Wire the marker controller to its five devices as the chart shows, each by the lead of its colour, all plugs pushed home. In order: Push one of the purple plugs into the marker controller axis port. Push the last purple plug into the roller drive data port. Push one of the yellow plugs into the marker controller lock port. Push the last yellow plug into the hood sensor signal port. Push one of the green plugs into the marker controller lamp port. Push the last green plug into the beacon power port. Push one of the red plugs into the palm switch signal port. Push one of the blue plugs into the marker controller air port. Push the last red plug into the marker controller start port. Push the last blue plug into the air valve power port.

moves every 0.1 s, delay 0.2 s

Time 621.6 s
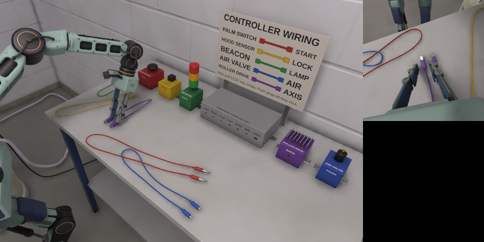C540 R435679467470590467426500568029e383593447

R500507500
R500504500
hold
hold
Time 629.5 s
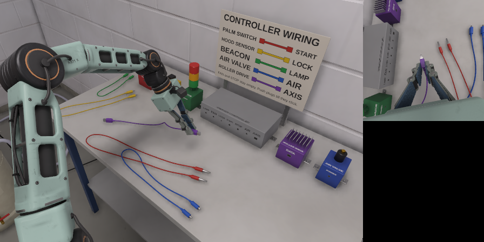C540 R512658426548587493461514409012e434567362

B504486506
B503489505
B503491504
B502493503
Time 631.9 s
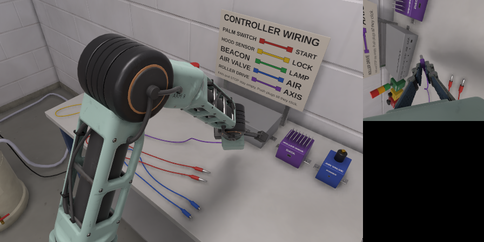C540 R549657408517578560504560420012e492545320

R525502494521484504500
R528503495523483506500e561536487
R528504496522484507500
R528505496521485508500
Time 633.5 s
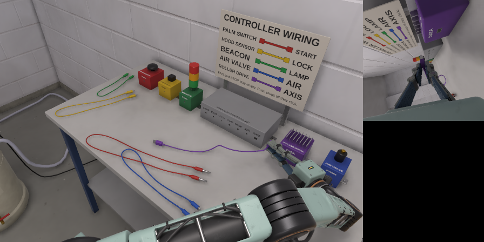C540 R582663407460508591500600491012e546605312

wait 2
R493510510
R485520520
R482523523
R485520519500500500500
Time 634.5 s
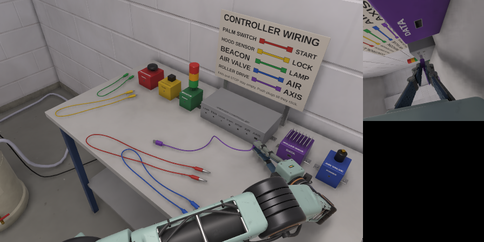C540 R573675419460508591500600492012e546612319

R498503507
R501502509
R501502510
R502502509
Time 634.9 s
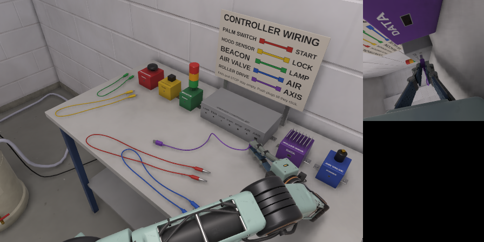C540 R572677423460508591500600491012e546614321

R504501507
R505500506
R505500506
hold
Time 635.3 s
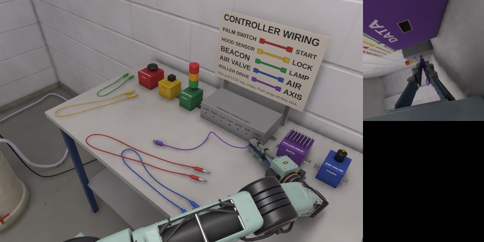C540 R573677425459508591500600492012e545617323

hold
R505500506
R508500508
R510500511
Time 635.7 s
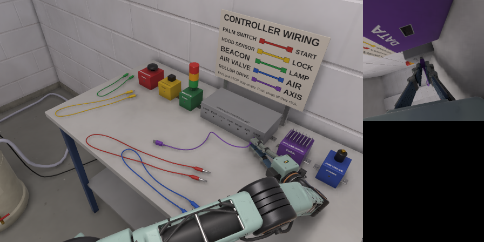C540 R573677426459507591500600492012e545618323

R511500512
R509500510
R508499509
R507499508
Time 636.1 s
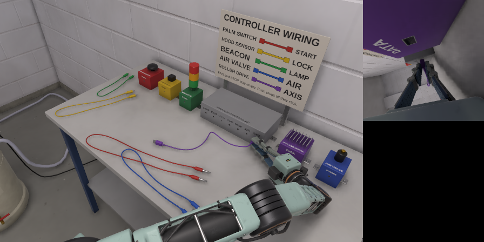C540 R575677427458507590500600492013e545622325

R506499507
R503499503
R499499498
R498499497
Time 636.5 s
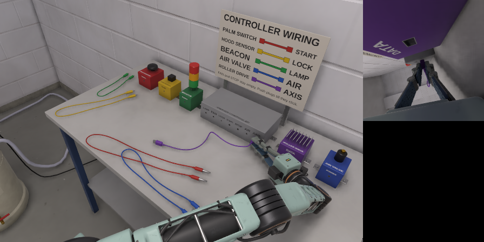C540 R575677427458508591500600492012e545621324

hold
hold
R499499497500499500517
hold
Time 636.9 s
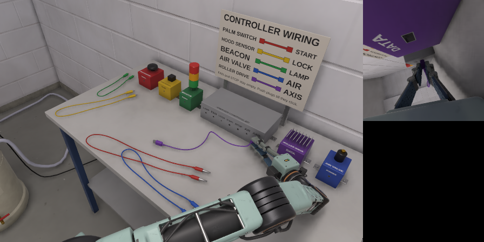C540 R574677427460508591500600491012e545618324

R500499498
hold
R500501500
hold
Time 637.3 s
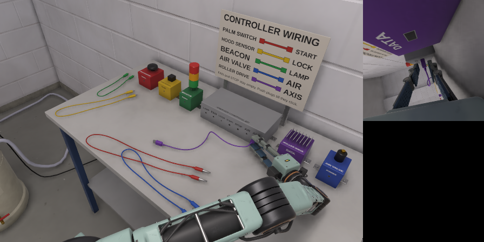C540 R574677427460508591500600491029e545618323

hold
R503500495
R506498490
R509492486
R509484486
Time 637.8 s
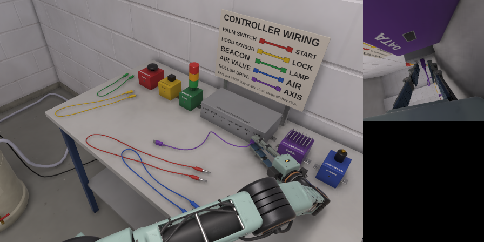C540 R575677425460508591500600491029e546618322

R505474490500499500500
R498466496499497498500
R488466498496492494500e492468508
R479473498493487489500e490470514
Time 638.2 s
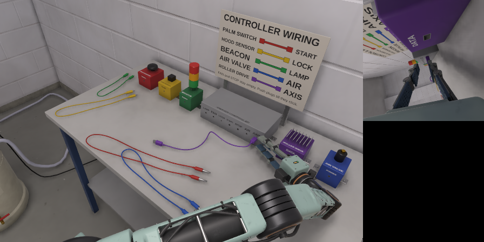C540 R578669420459508591500600491029e546610319

R473481500493483486500
R469486502493481484500
R468491504494480483500
R467493504496480482500
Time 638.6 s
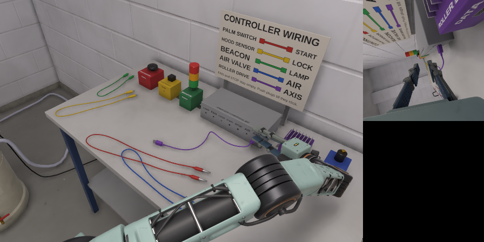C540 R568658419444525579521597484029e540597326

R467495505498480482500
R467496506499480482500
R467497507501480482500
R466498507503480482500
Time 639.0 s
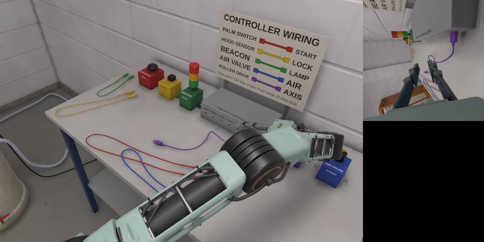C540 R553655421433545559550586490029e533590334

R466500507505480482500
R466501508506480483500
R466501508507480484500
R466502507509480484500
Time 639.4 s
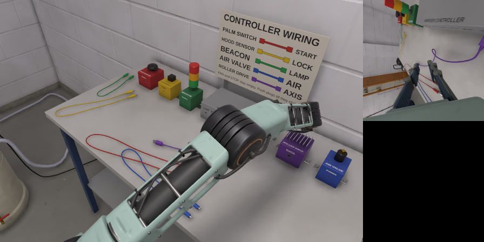C540 R539655424433561542571569514029e524581340

R465504506510480485500
R465504507511481487500
R463506507512481488500
R462507507514480488500
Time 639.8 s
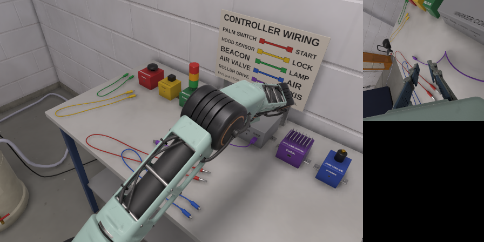C540 R523656427437571532576547545029e515573342

R461508508515480490500e484487503
R460509508515480491500e486491503
R456512508515481493500e490494502
R455514508514482494500e493497502
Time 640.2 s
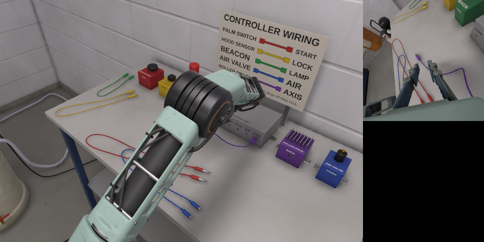C540 R506659430440574530564522574029e509567342

R466511506510487496500e496499503
R477508504507492498500
R487505502504496499500
R492503500502498500500
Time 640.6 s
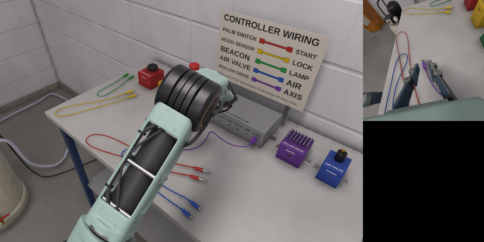C540 R489664433439573529545503589029e507567343

hold
R500500500
hold
hold
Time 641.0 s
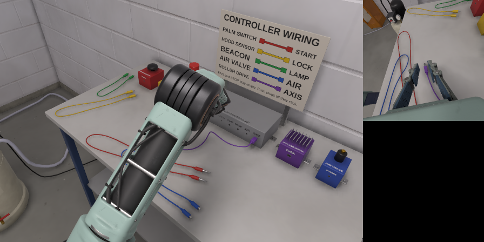C540 R486666433438573529543500591029e507567343

hold
R499507501
R499515501500499500500
R498524501
R498528501500499500500
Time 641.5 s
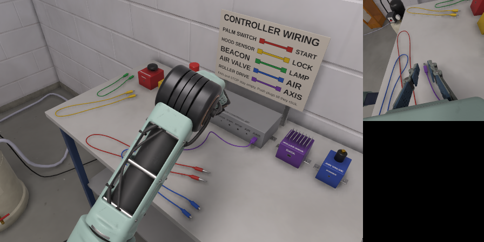C540 R486669434438573529542500591029e507569345

R498526501
R500520501
R500515500
R500511499
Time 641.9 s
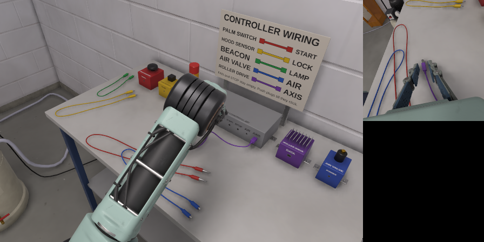C540 R485680434437573528541500591029e510575348

R500506499
R500503500
hold
hold
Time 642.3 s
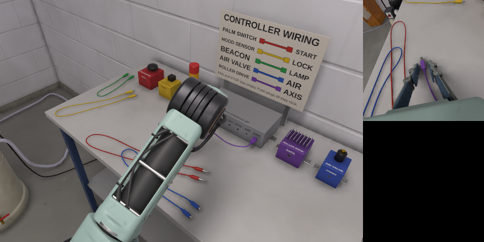C540 R485682434437572529541500591029e511577349

hold
R500502500499500500490
R500500500499500500490
R500500500499500499471
hold
R501500500500500500500
